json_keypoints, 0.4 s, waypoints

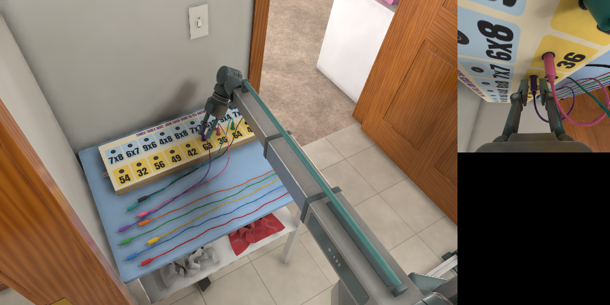R 622 -619 64, 28 50 -82, -87 50 0, 21. Base. Camera 378 222 1030, 11 -62 -78, -98 -20 2
{"arm": {"points": [588.0, -678.8, 162.5, 639.9, -629.0, 64.3, 604.3, -608.7, 64.3]}, "base": [0.0, 0.0, 0.000]}

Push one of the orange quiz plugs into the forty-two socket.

{"arm": {"points": [585.1, -682.2, 172.0, 637.5, -633.8, 73.2, 601.4, -612.8, 73.2]}}
